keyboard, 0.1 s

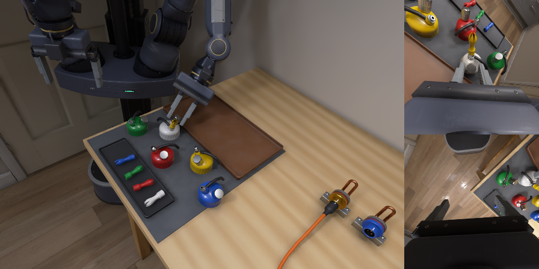R -286 374 543, 0 100 0, 100 0 -1, 110. L -35 495 564, -47 73 -50, -88 -36 31, 32. Camera 545, 6 70 71, 100 -8 0

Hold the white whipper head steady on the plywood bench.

L> x32
